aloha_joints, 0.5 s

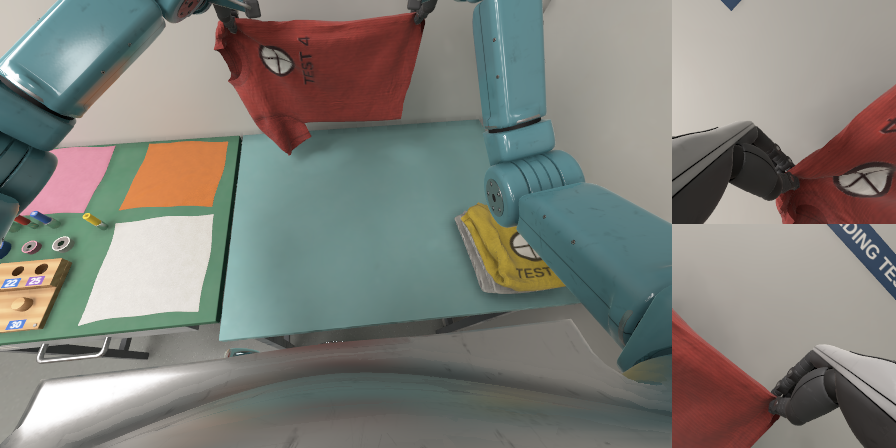R joints 61 12 -15 86 9 -72 15, 706 -227 358, 50 -1 -87, 87 -1 50, 0, tips 15 36 125, 21 49 125, 4 51 125. L joints 82 23 -62 82 21 -67 54, 708 128 357, 50 0 -87, -87 0 -50, 0, tips 15 -36 125, 22 -49 125, 5 -47 124. Torso joints 338. Base. Head -6 60. Camera 124 -7 577, 50 -5 -87, -10 -99 0
[1.438, 0.408, -1.074, 1.438, 0.369, -1.177, 0.939, 0.00, 0.015, -0.036, 0.125, 0.022, -0.049, 0.125, 0.005, -0.047, 0.124, 1.065, 0.217, -0.258, 1.504, 0.151, -1.255, 0.253, 0.00, 0.015, 0.036, 0.125, 0.021, 0.049, 0.125, 0.004, 0.051, 0.125, 0.338, 0.000, 0.000, 0.000, -0.103, 1.046]

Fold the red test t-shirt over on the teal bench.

[1.438, 0.408, -1.074, 1.438, 0.369, -1.177, 0.939, 0.00, 0.021, -0.077, 0.103, 0.017, -0.022, 0.110, 0.005, -0.037, 0.117, 1.065, 0.218, -0.258, 1.504, 0.151, -1.254, 0.253, 0.00, 0.020, 0.076, 0.103, 0.017, 0.021, 0.109, 0.005, 0.037, 0.117, 0.338, 0.000, 0.000, 0.000, -0.103, 1.046]
